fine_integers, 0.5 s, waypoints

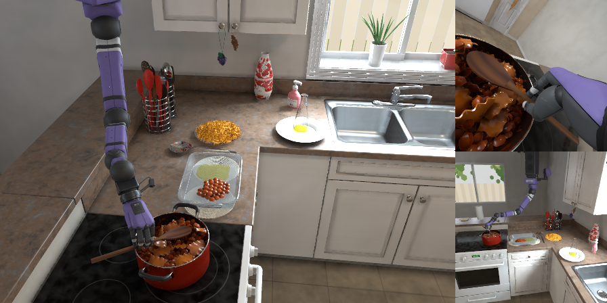R -375 -607 137, -15 -16 -97, -26 -94 20, 5, tips 17 37 121, 22 57 122, 5 57 122, -12 56 118, -28 55 107. Base. Camera -849 -1340 1032, 63 54 -55, 64 -76 0
-37520,-60745,13707,29193,-4165,-1933,465,1671,3705,12150,2190,5686,12163,529,5654,12249,-1228,5646,11825,-2791,5532,10727,0,0,0

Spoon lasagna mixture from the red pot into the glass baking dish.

-43777,-57350,22871,28900,-6894,-9939,0,2085,7207,10142,1957,3744,11398,472,4515,11681,-1167,5440,11764,-2781,5526,10741,-2,-4,-1
